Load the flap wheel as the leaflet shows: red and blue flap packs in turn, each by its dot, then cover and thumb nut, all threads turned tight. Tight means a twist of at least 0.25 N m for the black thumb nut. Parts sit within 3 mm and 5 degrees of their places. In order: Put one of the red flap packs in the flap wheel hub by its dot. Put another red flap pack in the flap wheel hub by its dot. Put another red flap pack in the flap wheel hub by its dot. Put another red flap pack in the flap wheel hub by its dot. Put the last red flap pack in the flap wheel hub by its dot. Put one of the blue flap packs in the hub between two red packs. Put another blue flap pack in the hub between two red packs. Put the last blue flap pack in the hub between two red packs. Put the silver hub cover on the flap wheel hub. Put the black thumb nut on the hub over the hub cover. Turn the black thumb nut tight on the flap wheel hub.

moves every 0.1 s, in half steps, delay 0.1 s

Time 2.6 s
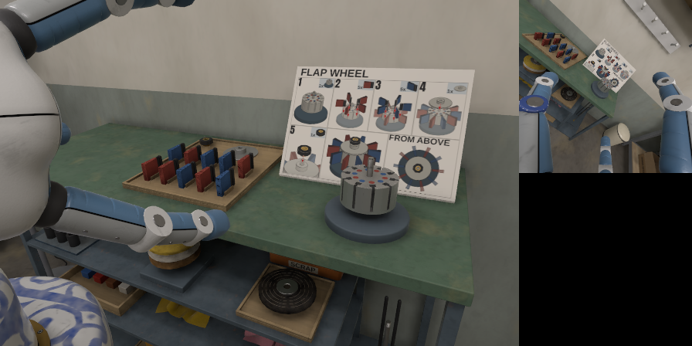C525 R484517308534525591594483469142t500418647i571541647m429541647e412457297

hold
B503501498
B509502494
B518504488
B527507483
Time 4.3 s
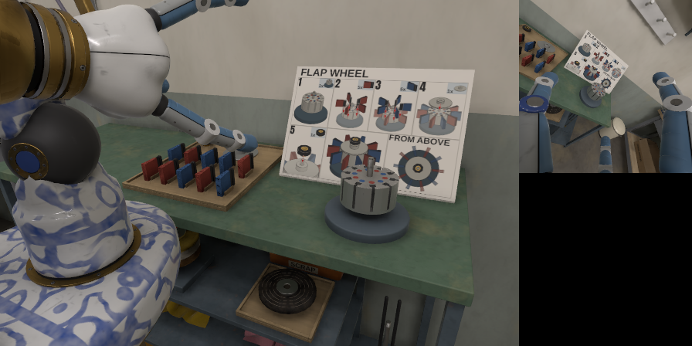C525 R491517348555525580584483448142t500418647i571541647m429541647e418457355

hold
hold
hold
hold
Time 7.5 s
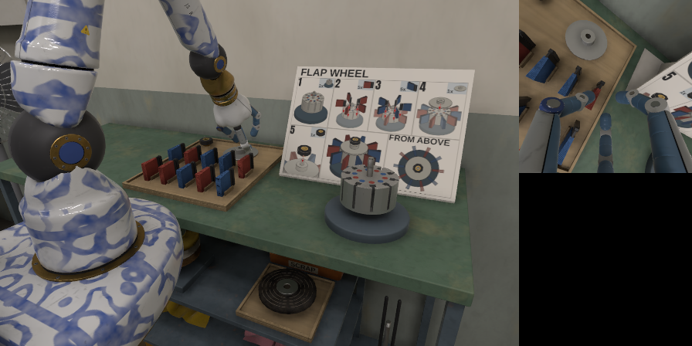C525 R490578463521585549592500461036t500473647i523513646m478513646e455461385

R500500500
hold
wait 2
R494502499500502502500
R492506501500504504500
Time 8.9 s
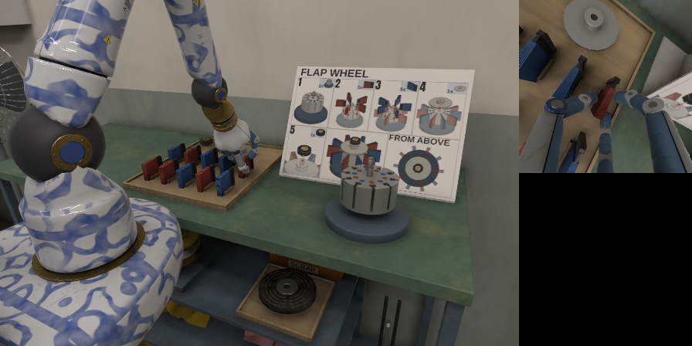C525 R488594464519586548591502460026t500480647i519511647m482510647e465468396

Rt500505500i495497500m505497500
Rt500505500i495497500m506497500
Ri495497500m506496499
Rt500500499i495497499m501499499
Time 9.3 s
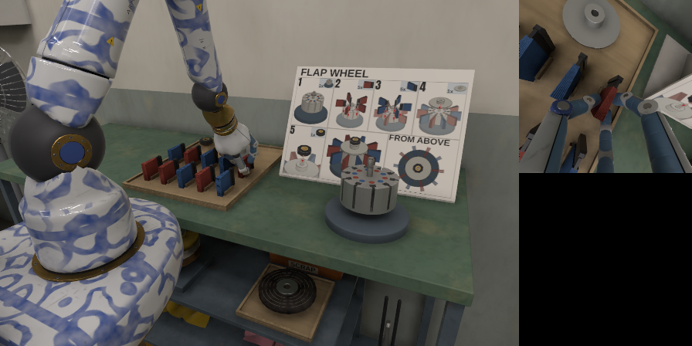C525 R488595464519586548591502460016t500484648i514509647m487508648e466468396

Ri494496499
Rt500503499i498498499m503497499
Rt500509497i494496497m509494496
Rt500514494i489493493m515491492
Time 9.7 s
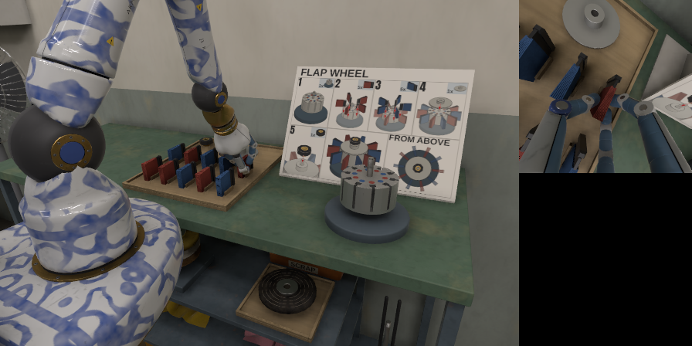C525 R488595464519586548591502460012t500483647i511507647m490507647e466468396

R500496500t500516492i485490490m516489489
R502488498i489490492m511489492
R507466491500504500500t500515492m508489493
R514442479498510502500t500515493i491490493m508488493
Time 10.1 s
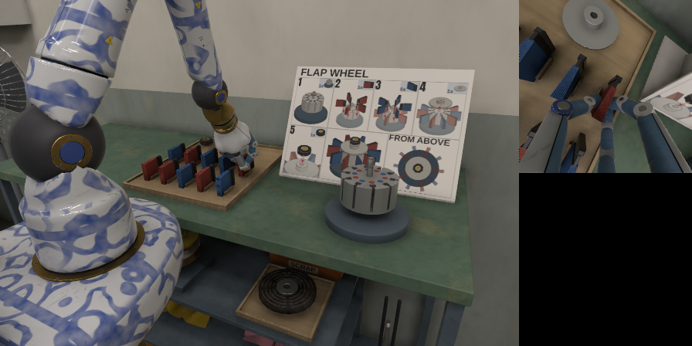C525 R488592463520586548591502459006t500485647i507506645m494507645e464466394

R531416455498520502500
R548402429498530504500
R565406407498542504500i492489494m507488494
R574426396498548504500
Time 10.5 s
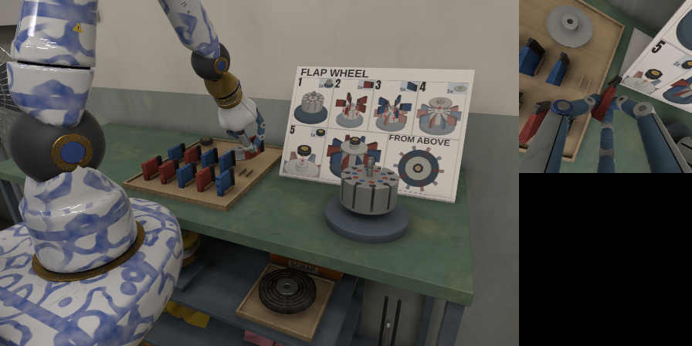C525 R498573450527587542581503441006t500484647i507506645m494506645e448458379

R579456390500550502500
R583480384500552500500t500516492i493489493m506487493
R583496384502552498500
R583502388502552496500
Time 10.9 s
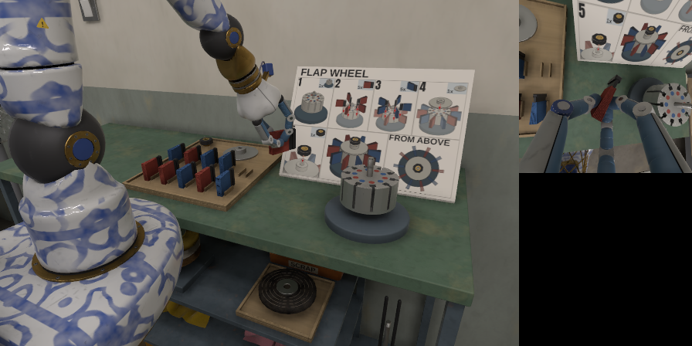C525 R515567427540586531555504416006t500484647i507506645m494506645e443456370

R580504394504548496500
R573504405505542494500i494489494m505487494
R557506426503532494500
R538508452503520494500
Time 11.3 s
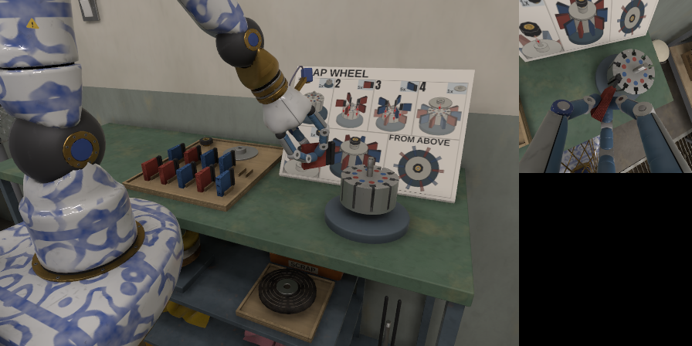C525 R528567408550584520529506404006t500484647i507506645m494506645e445456370

R523506474500510496500
Ri495489495m504486495
hold
hold
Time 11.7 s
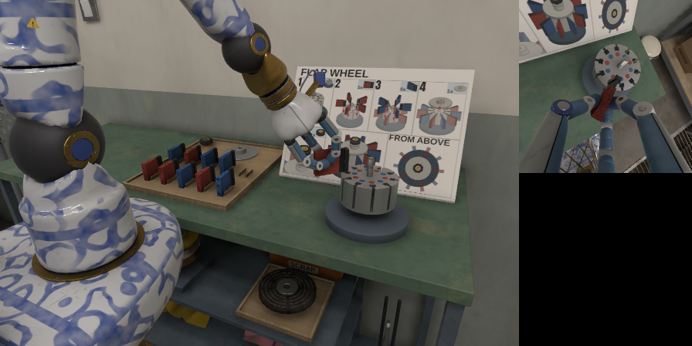C525 R531568405553583518524506403006t500484647i507505645m494506645e446456371

R502500500500502500500
Rt500517491i496489495
hold
hold
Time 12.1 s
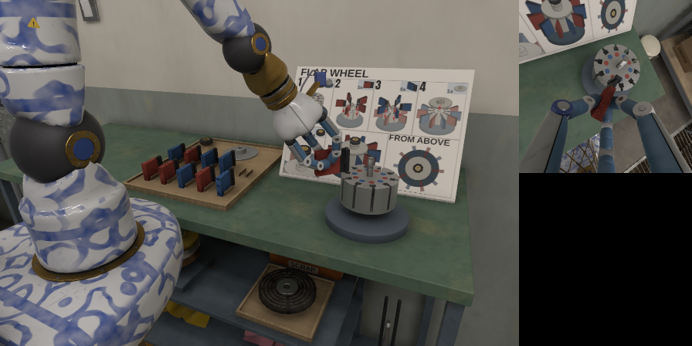C525 R531568405553583518523506403006t500484647i508505645m494506645e446456372

R504506500498500502500
R508512501498500504500
R510512499500500504500
R506510499502500504500
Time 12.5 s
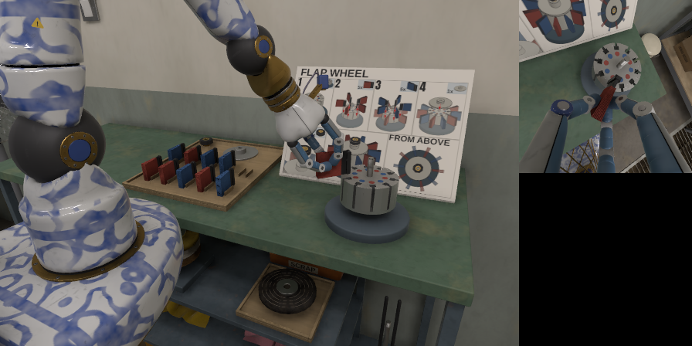C525 R533570405551584517523505403006t500484647i508505645m494506645e449457373

R502508500
R500506502
R500504500
R500504496
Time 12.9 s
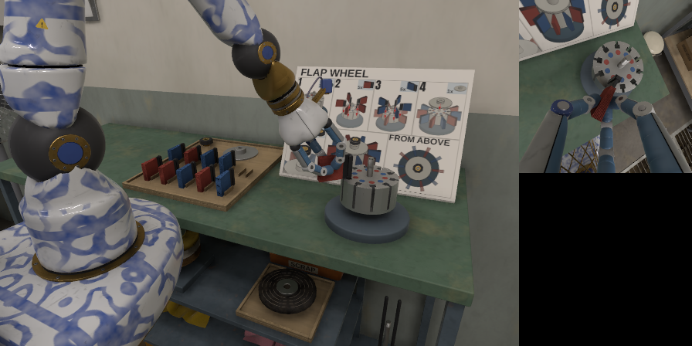C525 R533572405550585518523506403006t500484647i508505645m494506645e451457373

R501502494
R500502496t500518490i497489495m503487495
R500502498
R500504502
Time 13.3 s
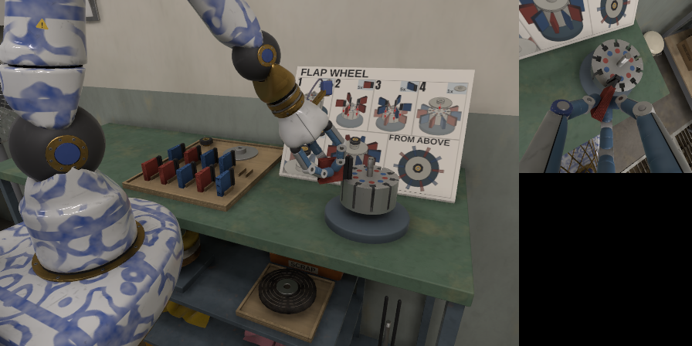C525 R533573404550585518523507403006t500484647i508505645m494505645e451457373

R500506504
R500508504
hold
R500502500
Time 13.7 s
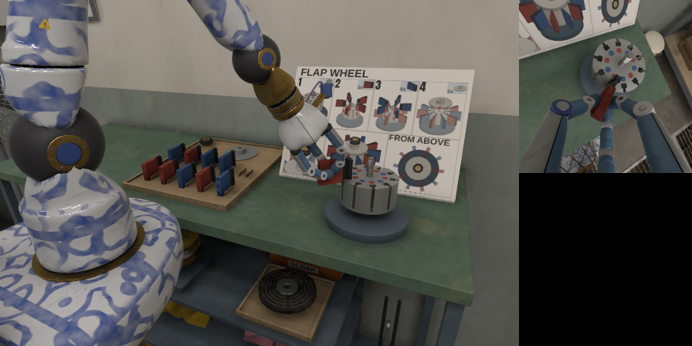C525 R533574405550585518523507403006t500484647i508505645m494505645e452458374

hold
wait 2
R500504500
R500512500500500502500
R500522500
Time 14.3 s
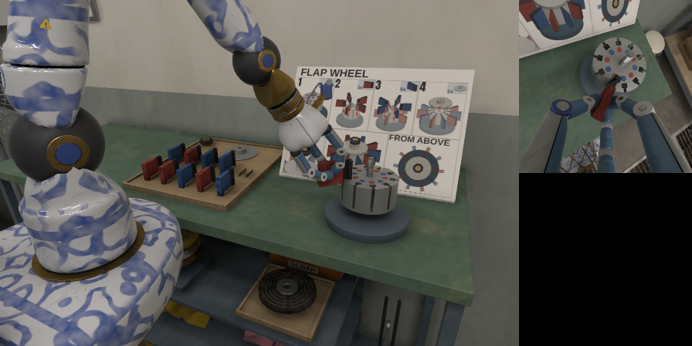C525 R533575405549585518523507403006t500484647i508505645m494505645e453458374

R502530500500500502500
R500536500
R500536500t500514493i496494497m504494496
R498528500t500505498i499497499m501497499
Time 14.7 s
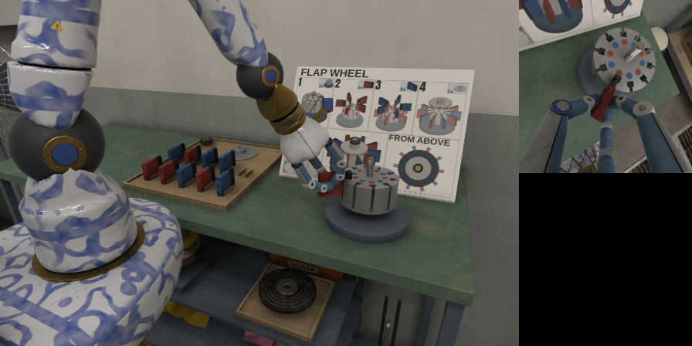C525 R533582405548586517523507403007t500484647i508505645m494506645e459460378

R498518500t500499500i501500500m499500500
Rt500498500i501500500
R500502500t500498500i502500500m498500500
Ri503501500m497501500
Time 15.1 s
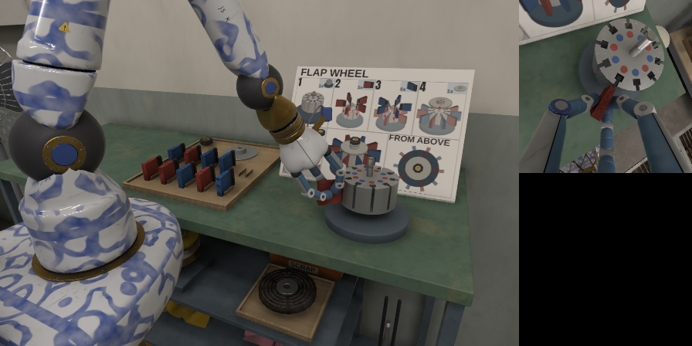C525 R533585405548586517523507403010t500481647i509506645m493507645e461461379

Rt500497499i504502500m495502500
Rm496502500
Rt500499499i504502500m495502500
Rt500502500i504501501m495502501
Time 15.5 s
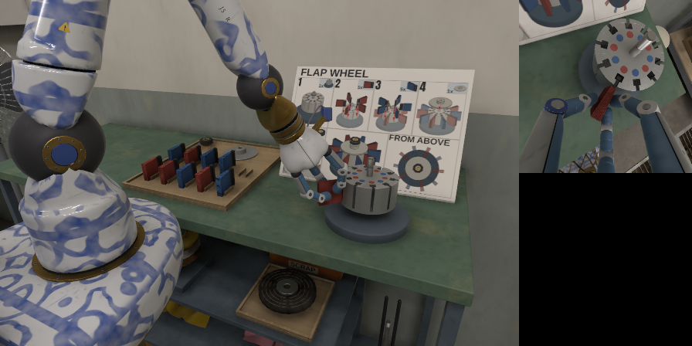C525 R533585405548586517523507403018t500478646i513508645m489509645e461461379

Ri503501501m495501501
R500496500i502501501
R500486500
R500470500t500497500i504502500m496502500
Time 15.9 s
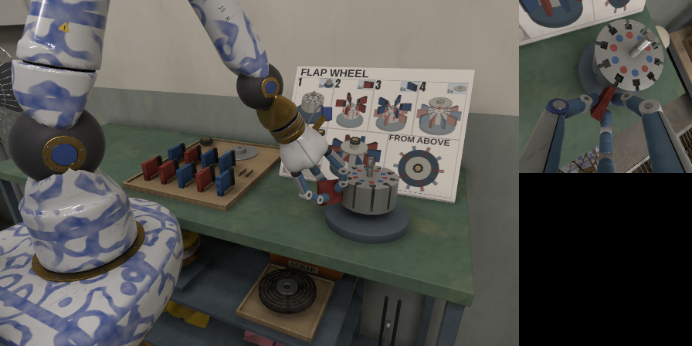C525 R533584405548586517523507403022t500480647i516509646m484510646e460460378

R498446500t500495500i505503500m495503500
R494430501500498502500
R476438513494492503500
R456458529487484507500
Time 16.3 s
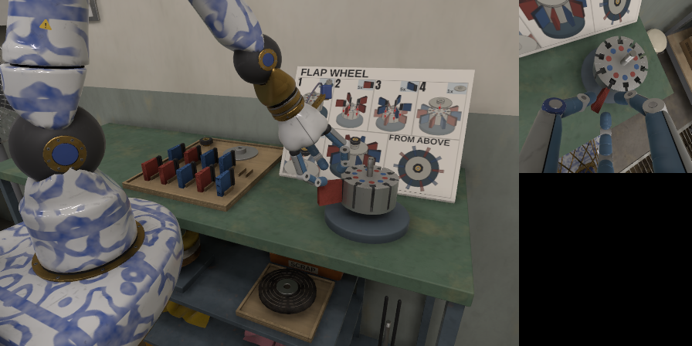C525 R531571405547586517525506403032t500476647i520512646m479512646e449457372

R426480550481474512500
R403492562476466515500
R390498570474458517500
R385502574474456519500
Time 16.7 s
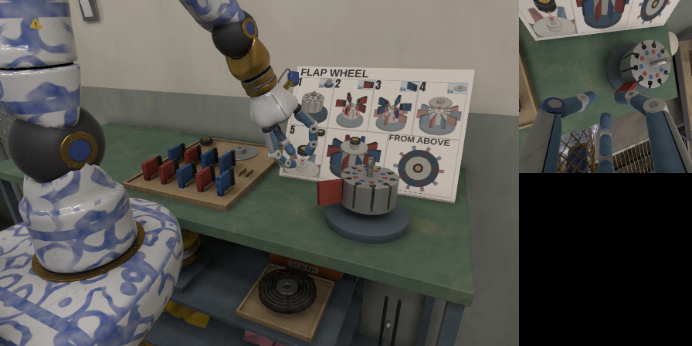C525 R512568417536592513547494412033t500475647i521512646m479512646e442456369

R383506576475454521500
R383510576479454524500
R383528576481454524500
R383546576483454524500
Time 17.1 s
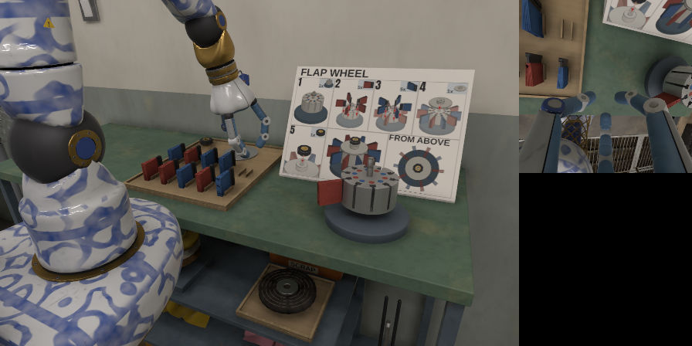C525 R487571432519598506574490433033t500475647i521512646m479512646e442456375

R387562572485454525500
R400566563489458523500
R424556548494468517500
R452536531497480512500
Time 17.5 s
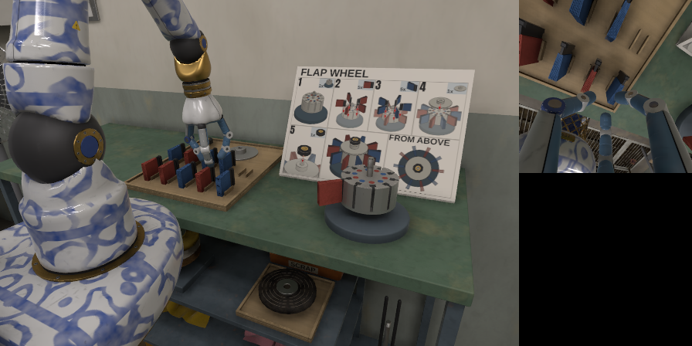C525 R466583445503600500590497458033t500475647i521512646m479512646e445460391

R476518513
hold
R498502500502500502500
R500500500
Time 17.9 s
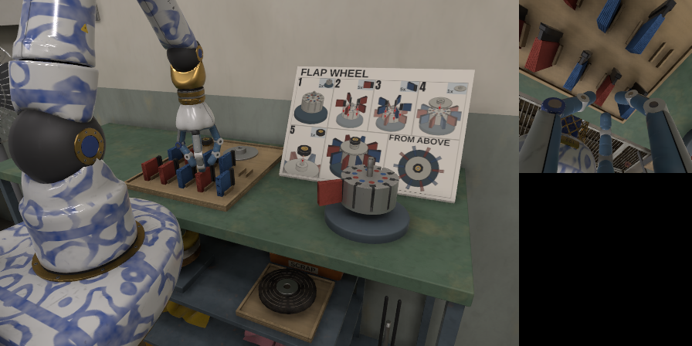C525 R463585446501600500592499461033t500475647i521512646m479512646e446461393

hold
hold
R500504500500500502500
R502512498t500503500i498499500m501499500
R502524498500502502500t500505500i496498500m503498500
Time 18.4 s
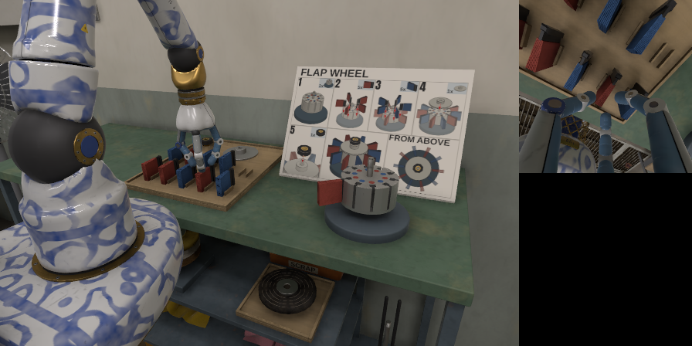C525 R463586447499600500592501461032t500475647i521512646m479512646e446462394

R500530498t500505500
R500528500t500505500i496498500m503498500
R500520500t500505500i496498500m503498500
R500510500500500500500t500505500i496498500m503498500
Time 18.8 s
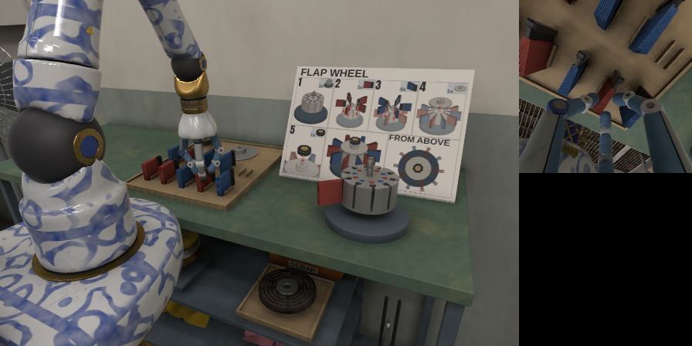C525 R463592446499600500592501460023t500482647i516510646m482510646e448464398

R500504498t500505500i496497500m504498500
Rt500500499i500499500m504498500
Rt500499499m504497500
Rm504497500
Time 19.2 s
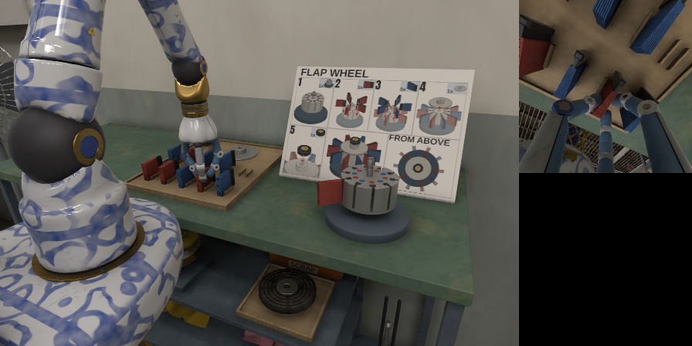C525 R463593446499600500592501460017t500483647i514509647m486509647e448464399

Ri501500500m504496500
Rm505496500
Rm505496499
Ri499499499m502498498
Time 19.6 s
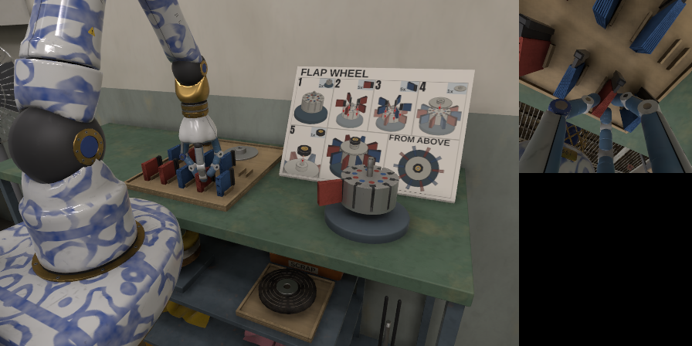C525 R463593446499600500592501460016t500482647i515509647m489507648e448464399

R500498500t500507497i493496496m507495495
R500488500t500512495i487492493m512492492
R504472498500498500500t500514493i485491492m514490490
R521446492500492500500i491493495m511489492
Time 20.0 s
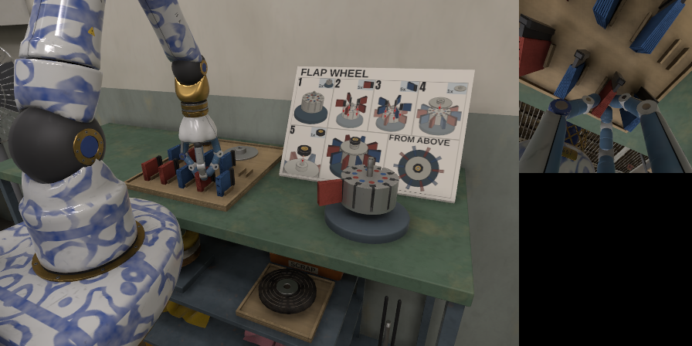C525 R463591446499600500592501460008t500484646i508506643m494507645e447463397

R542422481498484500500t500514493i494493496m509489493
R574404468498472500500m508489493
R601394459498460500500t500513494m508488493
R618394451496454502500
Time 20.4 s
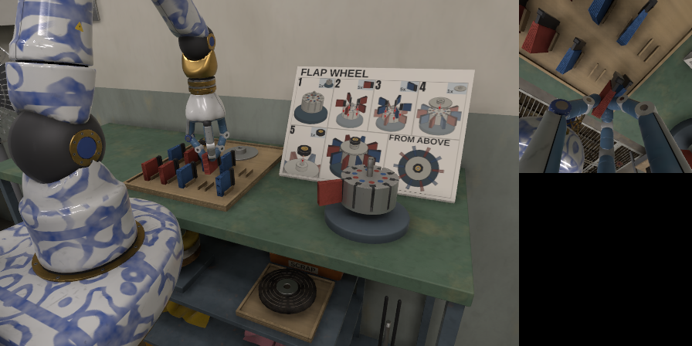C525 R475574442499600500597501475007t500484646i508506643m495506645e446458383

R623400447496450502500i495492496m507487494
R627422448496448500500
R627446448498448500500
R629474448496450502500t500514493m506487493e555514510
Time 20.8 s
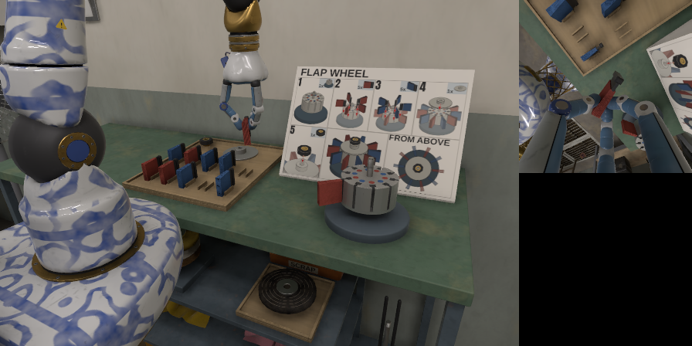C525 R500555431498600499599502511007t500483646i508505644m495506645e450458379

R629490448496450502500
R629498448498450502500
R627500448500448500500i496493497m505486494
R629500448498448500500
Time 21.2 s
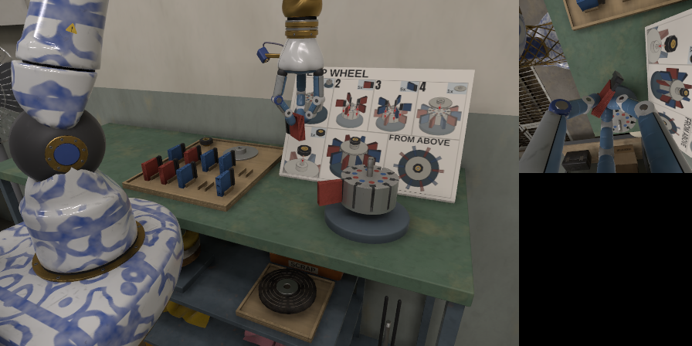C525 R527553421496600498589505546007t500483647i508505644m495505645e465463382

R626500450498450500500
R626500450500450502500
R624504449500450502500t500515492i497493497m504486494
R618518453500452500500
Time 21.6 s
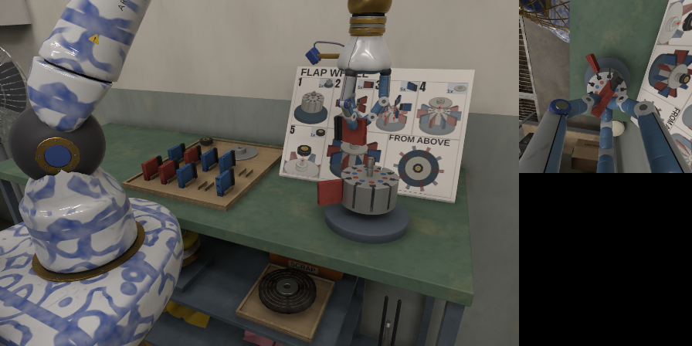C525 R553553410495600497566506575007t500483647i508505644m495505645e484474382

R603532459500458500500
R578548470500470500500
R550558481500482498500i498492497
R523548494498490498500
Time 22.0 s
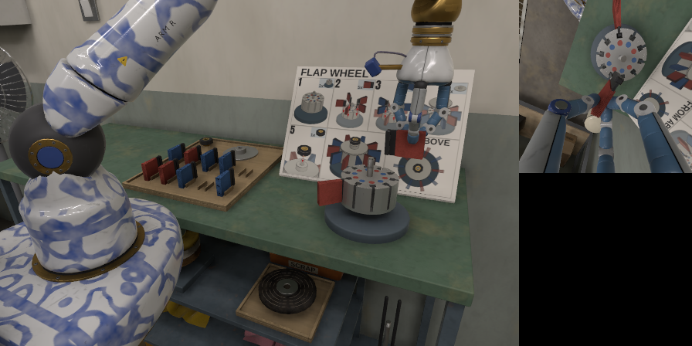C525 R572561403494600496544506590007t500483646i508505644m495505645e499488381

R506532499
R500516502500500498500
hold
R500498500t500516492i499492498
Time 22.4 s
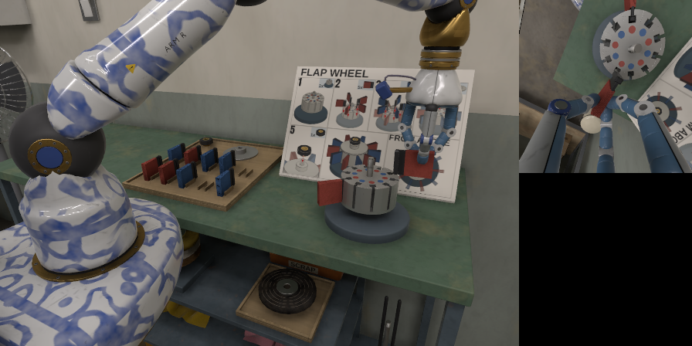C525 R574567402495600496541506591007t500482646i508505644m495505645e499489381

hold
hold
hold
R500508500502500504500
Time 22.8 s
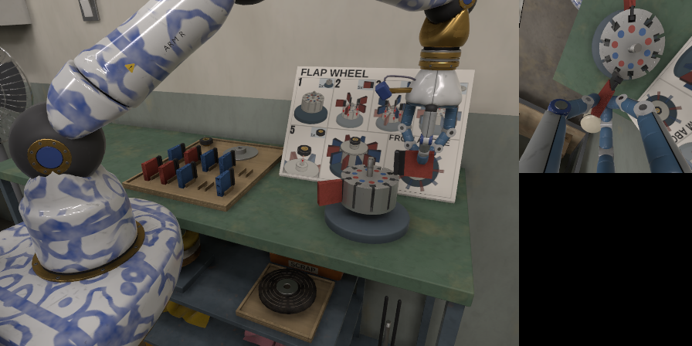C525 R574567402495600496541506591007t500482646i508504644m495505645e499489381

R500514500503500506500
R500516500503500506500
R498512500501500506500
R500508500t500517491m503487494
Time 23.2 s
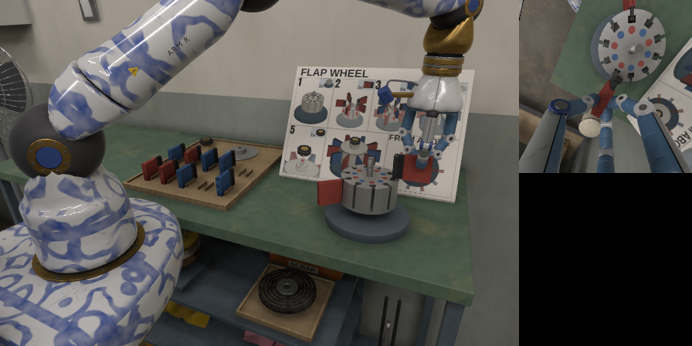C525 R574570402491600498541506591007t500482646i508504644m495505645e502492381

R500508502
R500506502
R502504504
R504502504
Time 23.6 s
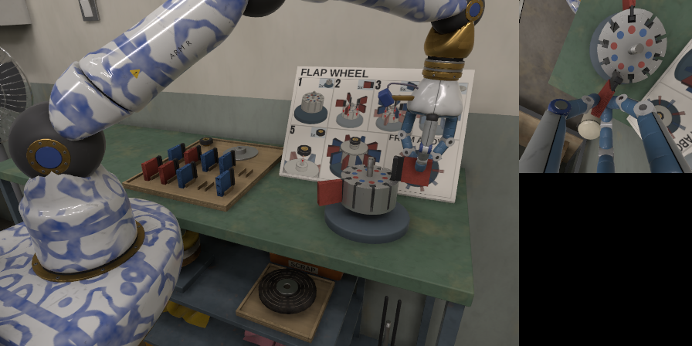C525 R574571403490599497541506591007t500483646i508504644m495505645e503493381

R504502504
R500502502
R498504498
R498506496
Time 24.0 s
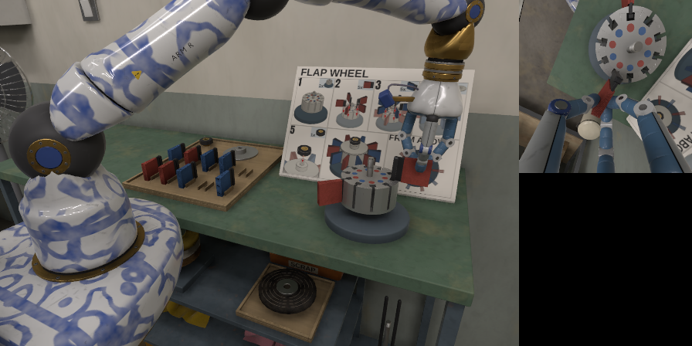C525 R574572403490599497541506591007t500483646i508504644m494505645e503493381

R498508496
R498506498
hold
hold
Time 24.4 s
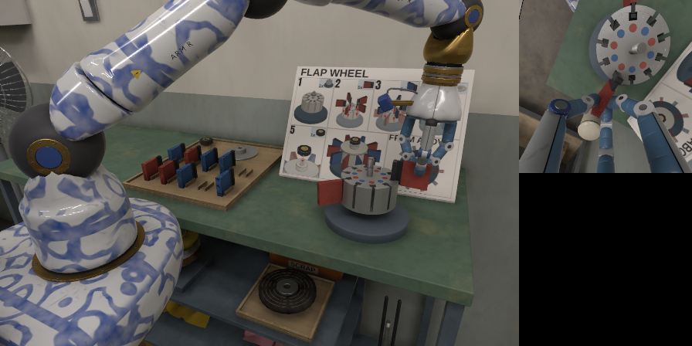C525 R574573403490599498541506591007t500483646i508505644m494505645e503493381

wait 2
R500504502500500498500
R498510502
R498520502500500498500
R500530502
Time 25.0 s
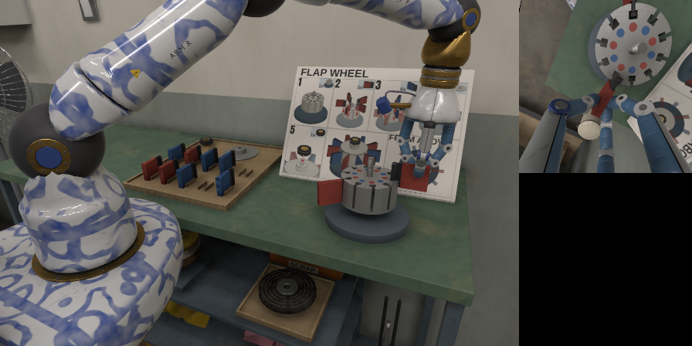C525 R574575403491600498541506591007t500483646i508505644m494505645e502493381

R500534500498500498500
R500534500t500513494i498495498m503491497
R498526500t500504498i500498499m501497499
R498518500t500499500i501500500m499500500
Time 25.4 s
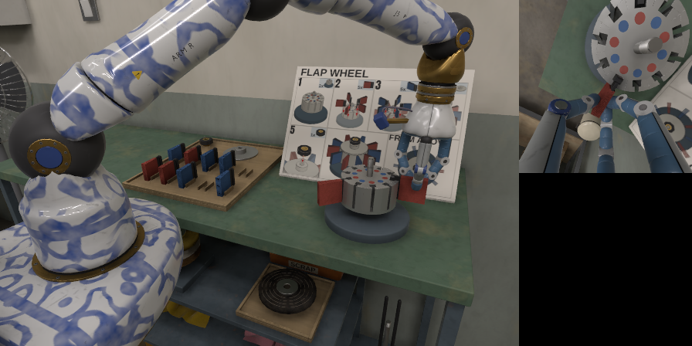C525 R573582403492600497541506591007t500482646i508505644m494505645e503494382

Rt500499500i501500500m499500500
Rt500499500i502501500m498501500
Rt500498500i503501500m497501500
Rt500498499i503501500
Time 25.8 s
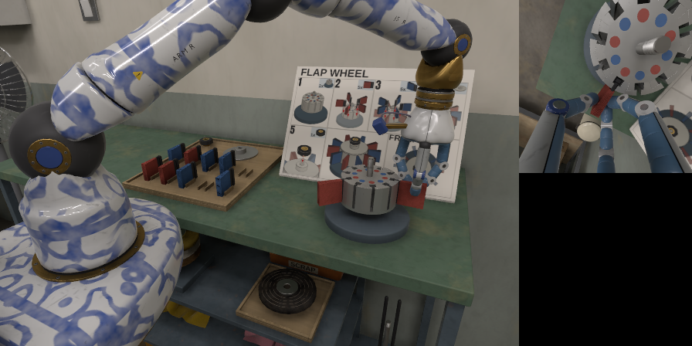C525 R573583403492600497541506591012t500479647i510506644m493507645e503494382

hold
Rt500501500i503502501m494503501
Rt500502500i503502501m494503500
Rt500503500m495502500
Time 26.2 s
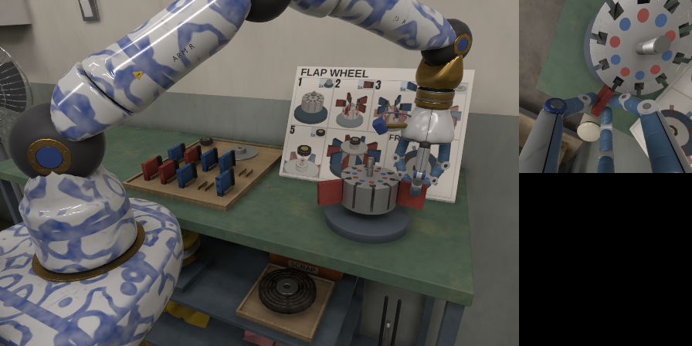C525 R573583403492600497541506591017t500479646i513507645m488509646e503494382

R500498500i503502501m497501500
R500486500t500501500
R498470502t500497501i507503502m496502501
R490444503502502500500t500495500i507503501m494503500
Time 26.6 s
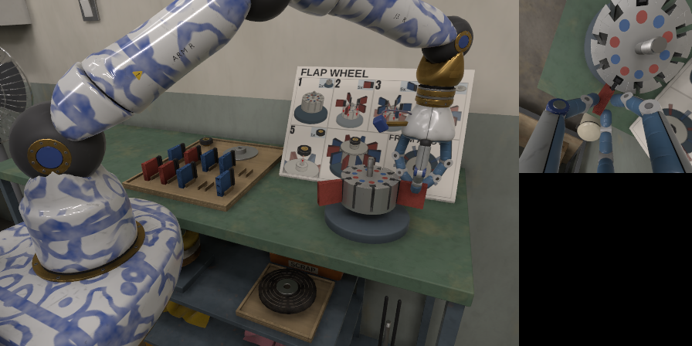C525 R573580403492600497541506591022t500480646i516509646m484510646e503493382

R477424510502508500500t500495500m495502501
R449426521502516498500
R418442533504524496500
R390466544506530497500m499500500
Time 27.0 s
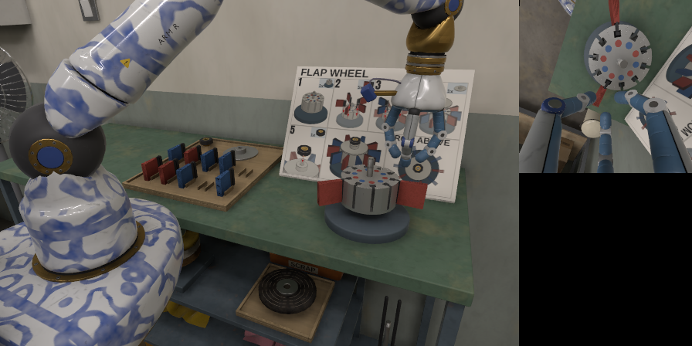C525 R564566407494600500551503586032t500476646i521512646m480512647e492480382

R378486551506536497500
R371498554508538497500
R371500554508538499500
R369500554508538499500
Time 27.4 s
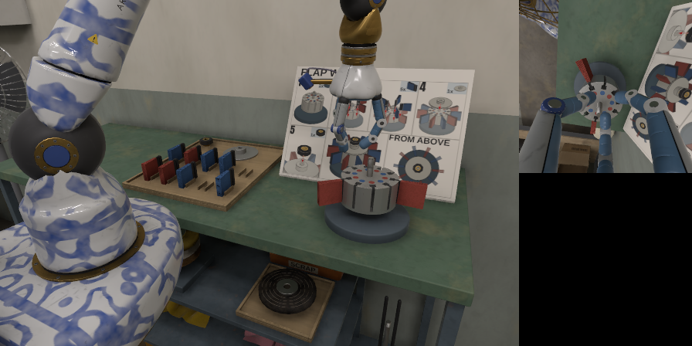C525 R537564418498600506572497570032t500476646i521512646m479512647e471466381

R369500556510538499500
R369500556510538501500
R371500554510538501500
R373502554512538501500
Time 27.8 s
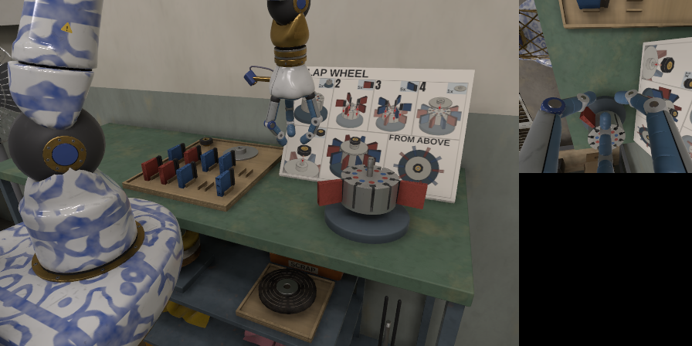C525 R510564429502599511588493547033t500476646i521512646m479512647e454459378

R371502554512538501500
R371500556512538503500
R371500556512536503500
R373500554513536506500
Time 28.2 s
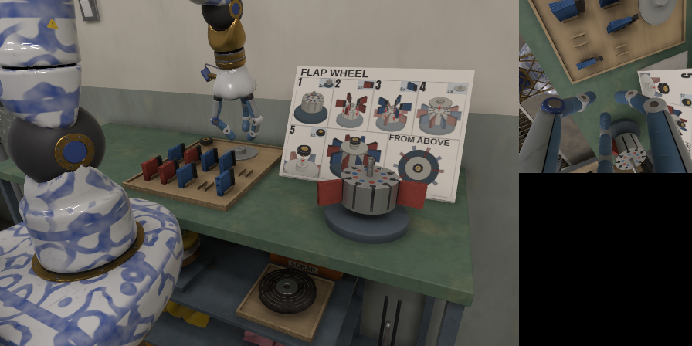C525 R483564441506598518598490520033t500476646i521512646m479512647e441456372

R373502554513536506500
R373508556513536506500
R371518556513536506500
R371538558515536508500
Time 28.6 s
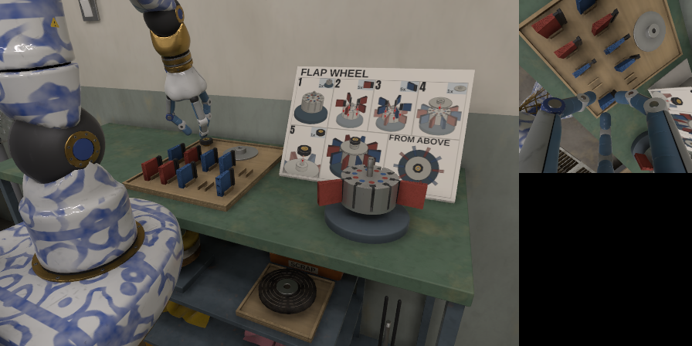C525 R456566452510597524599492492033t500476646i521512646m479512647e437456372

R371558558515536508500
R375570555515534510500
R386570548513530509500
R416552535509522507500
